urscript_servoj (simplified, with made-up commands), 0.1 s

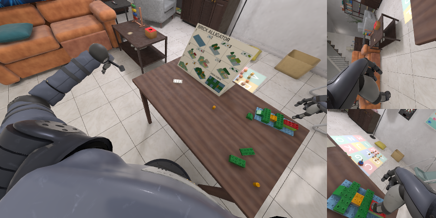R joints 32 53 -13 81 50 -62 16, 626 -488 109, 14 9 -99, 97 -21 12, 44, tips 15 7 124, 15 87 125, 6 44 74, -10 40 66, -22 39 60. L joints 20 67 -15 104 25 -81 17, 513 560 142, -10 57 -82, -98 -18 0, 34, tips 15 -13 124, 15 -80 125, 6 -44 74, -10 -40 66, -21 -39 59. Torso joints 616. Base. Camera 115 26 573, 50 20 -84, 37 -93 0
right: servoj([0.5515, 0.9252, -0.2296, 1.4161, 0.8741, -1.0768, 0.2711])
right: rq_move(139)
right: set_thumb([0.015, 0.007, 0.124])
right: set_index([0.015, 0.087, 0.125])
right: set_middle([0.006, 0.044, 0.074])
right: set_ring([-0.010, 0.040, 0.066])
right: set_little([-0.022, 0.039, 0.060])
left: servoj([0.3495, 1.1652, -0.2576, 1.8182, 0.4422, -1.4102, 0.2897])
left: rq_move(165)
left: set_thumb([0.015, -0.013, 0.124])
left: set_index([0.015, -0.080, 0.125])
left: set_middle([0.006, -0.044, 0.074])
left: set_ring([-0.010, -0.040, 0.066])
left: set_little([-0.021, -0.039, 0.059])
set_torso([0.616])
set_base([0.000, 0.000, 0.0000])

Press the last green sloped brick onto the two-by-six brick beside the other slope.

right: servoj([0.4755, 0.9129, -0.2076, 1.5186, 0.9241, -1.0816, 0.3932])
right: rq_move(157)
right: set_thumb([0.015, 0.012, 0.124])
right: set_index([0.015, 0.082, 0.125])
right: set_little([-0.021, 0.039, 0.060])
left: servoj([0.3478, 1.1650, -0.2576, 1.8182, 0.4412, -1.4088, 0.2909])
left: set_middle([0.007, -0.044, 0.074])
left: set_little([-0.022, -0.039, 0.060])
set_base([0.000, 0.000, -0.0002])
